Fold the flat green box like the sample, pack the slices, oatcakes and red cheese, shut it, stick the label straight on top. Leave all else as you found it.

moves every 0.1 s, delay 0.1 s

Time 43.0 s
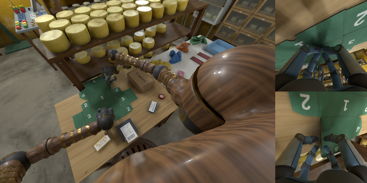C557 R428691409466592480408471526032t500474679i526500679m500526679r473500679e540622367 L435696325469581550434520427015t500517678i513500676m500483679r482500679e365635242

Rt500504500i495500500m500495500r505500500 Lt500509504i532507511
Rt500504500i495500500m500495500r505500500 Li533507511
Rt500504500i494500500m500495500r505500500 Li534507511
Rt500504500i494500500m500495500r505500500 Li535507511
Rt500504500i494500499m500495500r505500500 Li536506511
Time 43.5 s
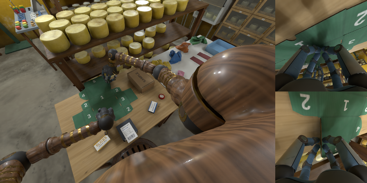C557 R428691409466592480408471526019t500481679i518500679m500519679r480500679e540622367 L435696325469581550434520427015t500517678i513500677m500483679r482500679e365635242

Rt500504500i494500499m500495500r505500500 Lt500509504i537506512
Rt500504501i494500500m500494500r506500500 Li538506512
Rt500499500i499500500m500494500r501500500 Li539506512
Rt500501499i498500499m500498499r502500499
Rt500505497i492500495m500493495r508501495 Li540505512
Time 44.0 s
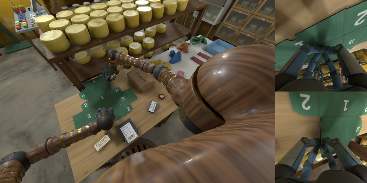C557 R428691409466592480408471526009t500484680i513500680m500513680r485499680e540622367 L435696325469581551434521427016t500518679i514501677m500483679r482500679e365635241

R500499499t500510495i487500492m500489492r514501492 Li541505512
Rt500511494i483500490m500485491r517501491 Li542505513
Rr515501492 Li543505513
Ri484499491 Li544505513
Lt500508504i545505513
Rr513502492 Li546504512
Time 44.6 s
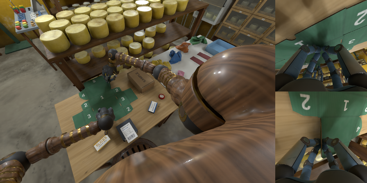C557 R428691409466592480408471526005t500487678i511500679m500512678r488499678e540622367 L435696325470581551434521428017t500519679i514501677m500483679r482500679e364635241

Lt500507504
Li547504512
R501495498503500502500
R503487495508500505500 Lt500507503i547504512
R507479490513499508500 Li548504512
R509472486517498510500 Lt500506503
R512467481518497511500 Lt500506502i549504512
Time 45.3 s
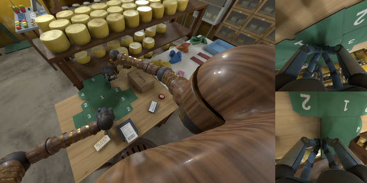C557 R430686407459591490410462522005t500487678i511500679m500512678r488499678e550626364 L435696325470581551434521427016t500519680i515500677m500483679r482500679e365635241

R514465477518497510500e542517480
R515466473518496509500e539515478 Li549504512
R517471469517495507500e535516476 Lt500505502i549504512
R518476467515495506500i484498490r512503493e532515474 Li550503512
R518480467514496505500e529514474
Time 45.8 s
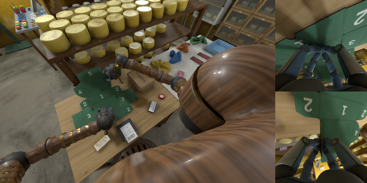C557 R437667396443580519418442499005t500487678i511501679m500511678r488499678e573636351 L435695325470581551434521428017t500519679i515501678m500483679r482500679e364635242

R520483466514494504500e530511473 Lt500504502
R523488463514491503500e536508471 Li551503512
R525494463514490502500i484497490r511505494e538503470 Lt500503502
R524498465514491501500e537499473
R524501465514492499500 Lt500502501i551503512
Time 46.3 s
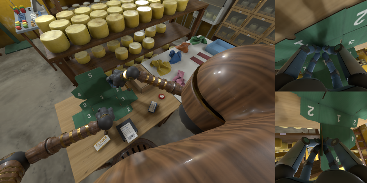C557 R448659377434567533425440471004t500487678i511501679m500511678r488498678e592642334 L435695325470581550434521428017t500519680i515500678m500483679r482500679e364635242

R525505463515491497500
R524511463516492495500
R522516465516495493500t501508496i483496490r511506494e528487485 Lt500502501i551503512
R520520467516497492500e521483497
R518523469516498492500e514484506 Lt500501500
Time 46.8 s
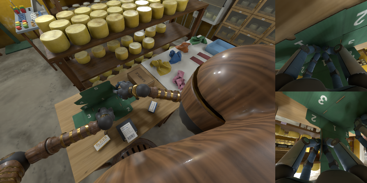C557 R461663358432559544428457445004t500487678i511501679m500511678r488498678e611638320 L434696326470581550434521428017t500519680i515500678m500483679r482500679e364635242

R515522475515500492500e505490510
R511517481512501493500t501508495i483495489m500486492r511508494e497494513
R505509490e493492520
R498498501497500499500e493489525 Lt500499500
R492488511491499500500e493486526
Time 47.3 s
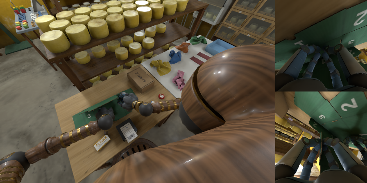C557 R469672347438554557425480438004t500487678i512501679m500511678r488498678e614632324 L434696326470581550434521427017t500519679i515500677m500483679r482500679e364635242

R489481516486499501500e494482528
R486479520484500502500
R484481523485501504500e491492519
R482483526485502505500t501507496i483494489m501485491r511509494e490496514
R481483528485503505500e488493519 Lt500499500
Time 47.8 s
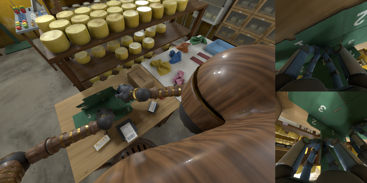C557 R462664356436564542426462445004t500488678i511501679m500511678r488498678e611625337 L434696325470581550434520427016t500518679i515500677m500483679r482500679e364635242

R479486529486504505500e484492522
R479492529487506504500t501507496m500486491e479496521
R479495528488507502500e477499519
R481497526489507501500e476501516
R485499521492506501500e481501512
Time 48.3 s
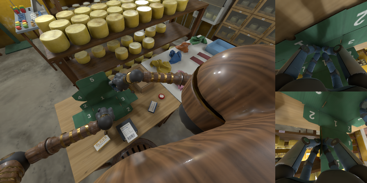C557 R451658374435570529424444468004t500487678i511500678m500511678r487498679e598621351 L434696325470581550434520427015t500517679i515500677m500483679r482500679e364635242

R490499513496504501500
R494498507498502501500t501507496r513509492
hold
hold
hold
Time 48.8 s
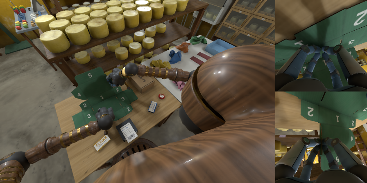C557 R447658379437573527423441477004t500487678i511500678m500511678r487499679e594621353 L435695325470581550434521427015t500517679i515500677m500483679r482500679e364635242

Rt501503498i491497495m500493496r507504496
Rt500500501i499500500m500499500r501500500
Rt500499500i501500500m500501500r499500500
Rt500499500i501500500m500502500r498501500
R500500499t500498499i501500499m500502499r498501499
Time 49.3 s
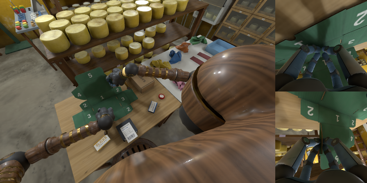C557 R447658379436572528423441476007t500485679i513501680m500512679r486497679e594621353 L435695325470581550434521427015t500517679i515500677m500483679r482500679e364635242

Rt500498499i502500499m500502499r497501500
Rt500498499r497501500
Ri502499499
R504496498t500501500i501499500
R510489495
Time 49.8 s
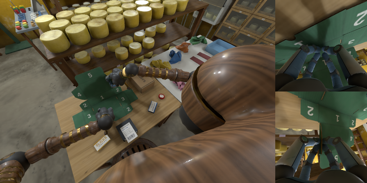C557 R447658379436572528423441476012t500483677i515500678m500515678r482498679e595621353 L435695325470581550434521427015t500517679i515500677m500483679r482500679e364635242

R515482492
R518478491r501500500
R520482489498501499500 Li551504512
R520490485494501498500t500499501i501500500m500502501r500501500
R523499478488502496500i502500500m500503501 L500505500498502501500
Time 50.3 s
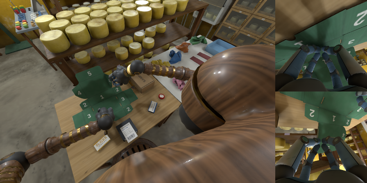C557 R457649374437573527422441478011t500484678i516500678m500515678r483498679e602617351 L434695325470581550434521428015t500517679i515500677m500483679r482500679e364635242

R527506471481504494500t500498501 L499496500495505501500
R527511465477506491500 L497490501491509500500
R525514460476507488500r500501500e500491506 L493490504487514500500
R517517457477506486500 L488492507484518499500i533504506
R506520457480505485500 L484495509483521498500i523504504
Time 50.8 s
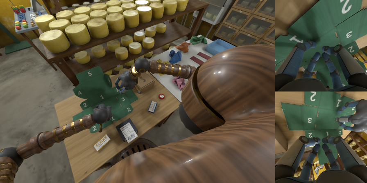C557 R471654355450587503414450508016t500482679i518500678m500517679r482500679e608613349 L432690327477588542422509438015t500517679i541499686m500483679r482500679e359628245

R494523455484505484500 L482497510482523497500i511505502
R484526453486504482500 L481498511483524496500i499505500
R479528452489502482500 L481498512484525494500i482501497
R476529452491500483500 L481497512485525493500i468497492
R475529454492499483500 L483497513487525492500i470496491
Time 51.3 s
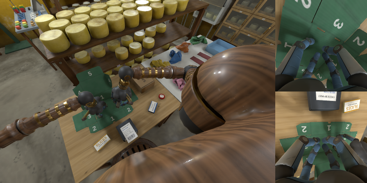C557 R466668330478596480404483524016t500482679i518500679m500517679r482500679e586617360 L424690332497599517403501476015t500518679i544503687m500483679r482500679e350608251

R474528454493499483500 L484499512488525490500i480497493
R474528455493498484500e430513503 L484503511489524489500i490499496
R475527456494498485500e434512497 L486507510491522489500
R479524462495498487500e443512492 L489511507494516492500
R482520468495498490500e456512490 L495514503497510495500
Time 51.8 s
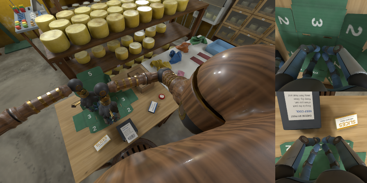C557 R453685305510594467404517521016t500482679i518500679m500518679r482500679e548625364 L417692338517598492403519518015t500518679i518500679m500483679r482500679e349599257

R488514477497499494500 L499514501499505498500
R493509485498499497500 L500511500
R497504493499500498500 L501508499
R499502498 Lt500504502
Lt500506503r500501501
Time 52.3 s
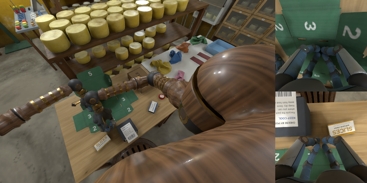C557 R448690296520591463406528518016t500482679i518500679m500518679r482500679e531629360 L415696339520598490405522524011t500513677i518500679m500483679r482499678e351601259

Lt500507503
R501499500 Lt500508503r500501501
L503506498t500509504
R500500499
R494504497 L502507498t500509505
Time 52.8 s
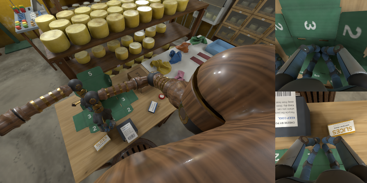C557 R448690296520591463406528519016t500482679i518500679m500518679r482500679e531630360 L415696339520598490405521524012t500514677i518500679m500483679r483500678e351601259

R488508494499500498500 L502509498t500510505
R486510492 Lr498501502
R487510492500500498500 Lt500512506
R492509496 Lr497501502
R496507501500500500500 Lt500513507
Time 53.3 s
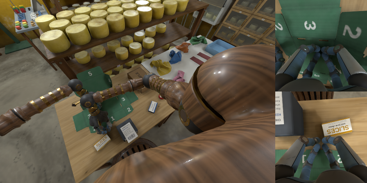C557 R442695293523590462407531518016t500482679i518500679m500518679r482500679e524631357 L415696340520598490405521524012t500514676i518500679m500483679r484500678e351602259

R496504507 Lt500514507
R494501512 Lr496501502
R496500509m499502501r498501501 Lt500515508
R499500503502500501500r497501501 Lt500516508
R501500500510500506500m497504501r496503501e502493506 Lt500517508
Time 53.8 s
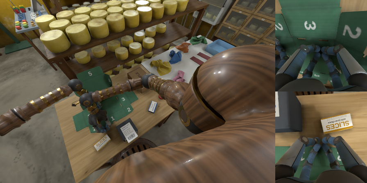C557 R439697296523590462407531518013t500482679i518500679m502515678r485498678e521631357 L415696340519598490405521524012t500514677i518500679m500483679r483500678e351601260

R503500498519500512500m497504502r495503502 Lt500518508r496501502
R503500497524500515500m496505502r494504502 Lt500519508r495501502
R503500498524500515500m495506503r493505503
R502498498521500513500m495507503 Lt500520509
R502496499520500512500m494507504r492506504
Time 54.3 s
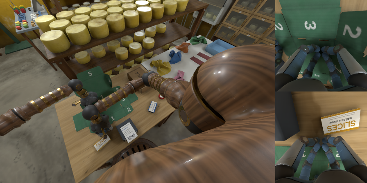C557 R440698295502600497403503524013t500482679i518500678m502515677r485498677e522628360 L415696340519598490405521524013t500515677i518500679m500483679r482500679e351601260

R501496501521501513500m494508504r492506504e483493500 Lt500521509r496500502
R500496502523501514500m494508504r491506504
R499497503525500514500m493509504r491507504
R498497504525500515500m493510504r490507504 Lr497500502
R497495505524500515500
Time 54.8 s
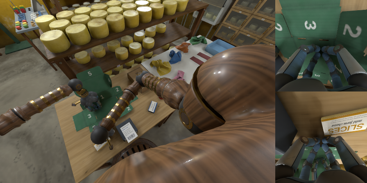C557 R440696295479591537406470518013t500482679i518500678m502515677r485498677e512626358 L415696340519598490405521524014t500516678i518500679m500483679r481501679e351601260

R497494507523500514500m492511505r489508505e468498485
R496493508517501511500m492511505r489509505e475496490 Lt500520508r498499501
R495493509511501507500m492512505r489509505e474484497
R495493511507500504500r489508505e457460502
R492490515502500501500e460449510
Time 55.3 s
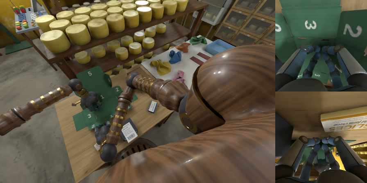C557 R438692298463569562414449506016t500482679i518500678m499518679r482502679e496625352 L415696341519598491405521524015t500517678i518500679m500483679r481500680e350602260

R488486519497501498500e486459518 Lr499499500
R487486522494501496500r494502502e508471523
R488489524494500496500m499504501r497501501e516477523 Lr500499500
R487494526m500502501r498500501e514479520 Lt500520508
R486498526m501500500r499499500 Lr501500500
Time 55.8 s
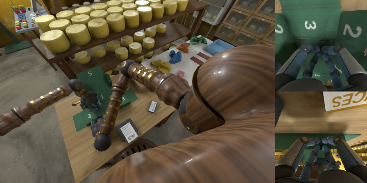C557 R433686307465574558412453508022t500482679i518500678m495524681r477505681e489605359 L415696340519598491405521524014t500516678i518500679m500483679r481499679e351601260

R488501522m502499500r500499500
R491502518m503499500r501498500
R501500511498500500500m502499500r501498500
R514498504496499501500m501499500r500498500e517493512 Lt500519508r501501500
R528497500493498502500m500499500r500498500e531496517
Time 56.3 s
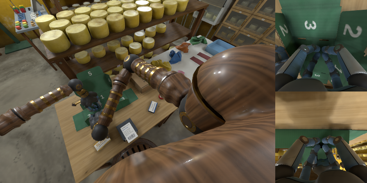C557 R429686316466575556412453509019t500482679i518500678m500521680r480502680e494600365 L415696340519598491405521524014t500516677i518500679m500483679r482499679e351601260

R537497497490498502500m500498500r500498500e546501521
R543499499486498499500
R544501501482498495500m500499499r500499500 Lr500501500
R542502504478499490500m500499499e565473525
R540501505475498486500e564463522
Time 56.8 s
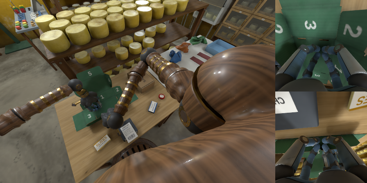C557 R450686314466588534410459517016t500482679i518500678m500518679r482500679e519597376 L415696340519598491405521524014t500516677i518500679m500483679r482500679e351601259

R535495505475497487500e560459517
R530489505477496490500 Lt500518509
R526483511481493495500 Lr500501500
R522478518485490500500r500501500 Lr500501499
R521475525489487505500
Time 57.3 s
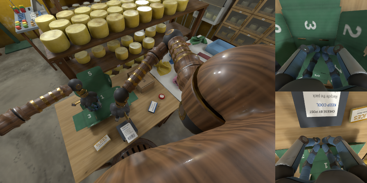C557 R467681318481598495404482519016t500482679i518500678m500518679r482499679e550576384 L415696340519598491405521524013t500516678i518500679m500483679r483500679e351601259

R520473532493484510500e561443492 Lt500519508r500499500
R520473533497484514500e558443486
R520474531500485515500e551450481
R519475529502485514500e542452480
R516476526504486513500e537465479
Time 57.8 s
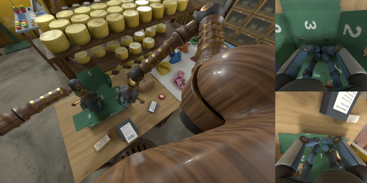C557 R478665336462590480409460490016t500482679i518500678m500518679r482500679e585542375 L415696340519598490405521524014t500516678i518500679m500483679r483500679e350601259

R514479521505489512500e541486478
R511486514504492508500e535500483
R507491508503495505500e522504489
Re510503496 Lt500518507
hold
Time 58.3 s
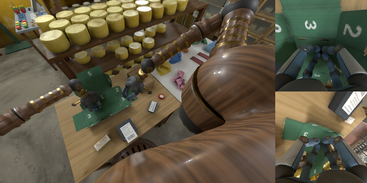C557 R482658343453586480417449476016t500482679i518500678m500518679r482500679e600538368 L414696340519598490405520524014t500516678i518500679m500483679r483500679e350601259

R499500499
hold
hold
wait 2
R499500498
R498501497
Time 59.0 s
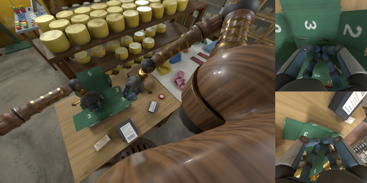C557 R483658343453586480417449476016t500482679i518500678m500518679r482500679e601538367 L415696340519598490405521524014t500516677i518500679m500483679r483500679e350601259

hold
hold
hold
Rt500494500i506500500m500506500r495500500 Lt500518508
Rt500489500i511500500m500511500r489500500
Rt500484500i516500500m500516500r484500500
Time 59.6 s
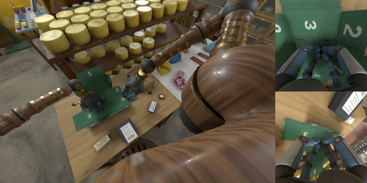C557 R482659343453586480417449476021t500479679i520500678m500520679r480500679e600539367 L415696340519598490405521524014t500516677i518500679m500483679r483500679e350601259

Rt500483500i518500501m500518500r482500500
Rt500482500i519500501m500519500r481500500
Rt500483500i519500500m500519500r481500500
Rt500482500i519500500m500519500r481500500
Rt500483500i519500500m500519500r481500500
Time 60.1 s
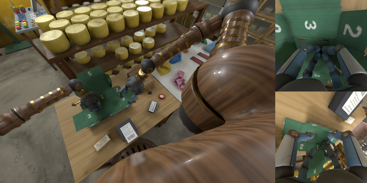C557 R482659343453586480417449476074t500452679i546500679m500546679r454500679e600539367 L415696340519598490405521524014t500516677i518500679m500483679r483500679e350601259

Rt500482500i519500500m500519500r481500500
Rt500483500i519500500m500519500r481500500
Rt500482500i519500500m500519500r481500500
Rt500482500i519500500m500519500r481500500
Rt500482500i518500500m500519500r482500500 Lt500518509
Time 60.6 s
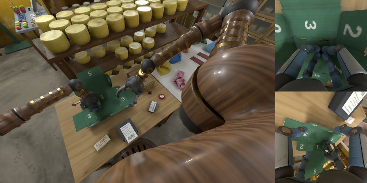C557 R482659343453586480417449476131t500424679i575500679m500575679r425500679e600539367 L415696340519598490405521524014t500516677i518500679m500483679r483500679e350601259

Rt500482500i518500500m500518500r482500500
Rt500482500i518500500m500518500r482500500
Rt500483500i518500500m500518500r482500500 Lt500518508
Rt500488500i515500500m500515500r485500500
Rt500493500
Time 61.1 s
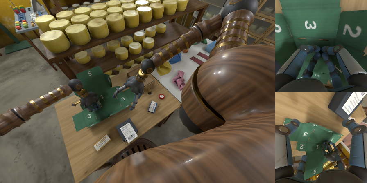C557 R482659343453586480417449476190t500395679i604500679m500604679r396500679e600539367 L415696340519598490405520524014t500516678i518500679m500483679r483500679e350601259

Rt500496500i503500500m500503500r497500500
hold
Rt500500499
R498501504498499499500t500501500 L502511495502500501500
R494503513495498498500 L503510494509499504500t500518507
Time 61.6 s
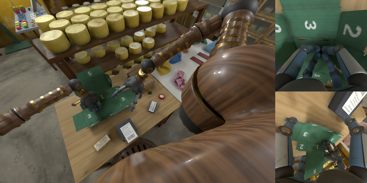C557 R482659343453586480417449476195t500390679i609500679m500610679r390500679e600539368 L414696340518598491405520524014t500516678i518500679m500483679r483500679e350601259

R489505523492497497500 L503509493515498507500t500518507
R485506529490496496500 L502508493518499508500e491504477
R484507534488495495500 L502507494518499508500
R482508539486494495500e478548515 L500506496513499506500
R479509542485494495500e465545517 L500506498508499503500i502499502
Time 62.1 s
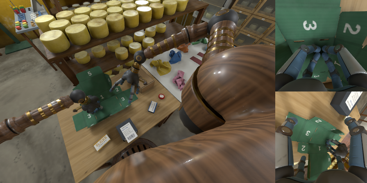C557 R476662358462583460415451479195t500390679i610500679m500610679r390500679e595551373 L415696338504598521403499525017t500520679i516501677m500483679r483500679e345602250

R479510542485495495500e457539517 L499506500504499501500t500512505i503499502
R479511538486496496500e452536515 Lt500510504m500499500
R482512529489496497500 Lt500509503i504499502
R484513518491497497500 Lt500508503i505500503
R486515504493499497500 Lt500507503
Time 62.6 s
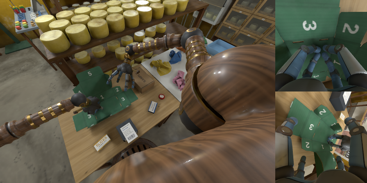C557 R466667377472571436414452484195t500390679i610500679m500610679r390500679e574573380 L416697338502597525403495524020t500522680i515500677m500483678r483500679e345603246

R486517493495500498500 Lt500506503i506500504m500499501
R485516485497500500500e481516501 Lt500505503i507500504
R484514481498501500500e487510500 Lt500504502
R484510480 Lt500503502i508501504
R484507481 Lt500502501
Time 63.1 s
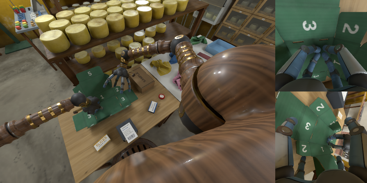C557 R457675370473566429413452488195t500390679i610500679m500610679r390500679e561583381 L416696338502597525403496525019t500521681i515499678m500483679r483500679e345603246

R484505483 Li509501505m500498501
R486504483501500501500e490502501 Lt500501501i510501505
R496501481506499501500
R507498479513498502500 Lt500499500i511502505
R515497474518497503500r501500500 L500506499
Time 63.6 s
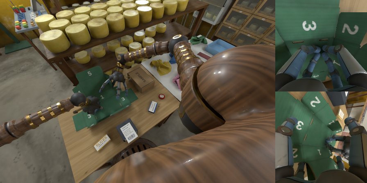C557 R453677362474570434414452484195t500390679i609500679m500610679r389500679e560582381 L416696338502597525403496524019t500520681i515499678m500482679r483500679e346603246

R517498471519497504500e520463501 Lt500499499i512503505
R516501473520497505500e512460501
R513504476520498505500e502458502 Lt500498499i513503506
R509507483517499504500r503500501e491464502
R504509491515499504500e482470502 Lt500498499i514503507
